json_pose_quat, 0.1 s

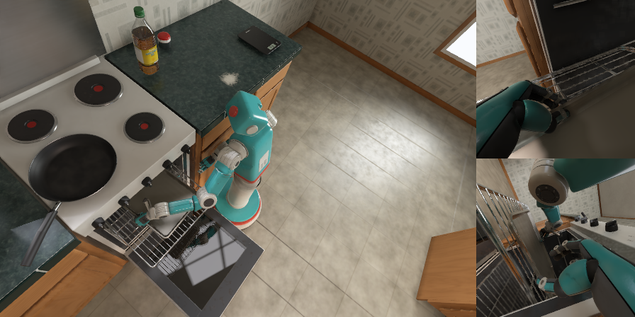R 191 193 635, 27 57 -78, -11 82 56, 32, tips 10 10 82, 15 51 83, 4 52 82, -6 27 43, -14 26 39. L 267 554 579, 64 1 -77, 4 -100 2, 1, tips 11 -21 81, 16 -35 83, 3 -29 81, -7 -29 37, -14 -28 33. Camera -138 621 1726, 18 -48 -86, -78 -60 18
{"right": {"position": [0.191, 0.193, 0.635], "rotation": [0.146, -0.014, 0.943, 0.298], "gripper": 0.032, "thumb": [0.010, 0.010, 0.082], "index": [0.015, 0.051, 0.083], "middle": [0.004, 0.052, 0.082], "ring": [-0.006, 0.027, 0.043], "little": [-0.014, 0.026, 0.039]}, "left": {"position": [0.267, 0.554, 0.579], "rotation": [0.004, 0.939, 0.021, 0.343], "gripper": 0.001, "thumb": [0.011, -0.021, 0.081], "index": [0.016, -0.035, 0.083], "middle": [0.003, -0.029, 0.081], "ring": [-0.007, -0.029, 0.037], "little": [-0.014, -0.028, 0.033]}}

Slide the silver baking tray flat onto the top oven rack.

{"right": {"index": [0.015, 0.052, 0.083]}, "left": {"position": [0.267, 0.554, 0.580], "rotation": [0.003, 0.939, 0.021, 0.344], "gripper": 0.004, "thumb": [0.011, -0.018, 0.081], "index": [0.016, -0.038, 0.083], "middle": [0.003, -0.032, 0.081], "ring": [-0.006, -0.028, 0.037]}}
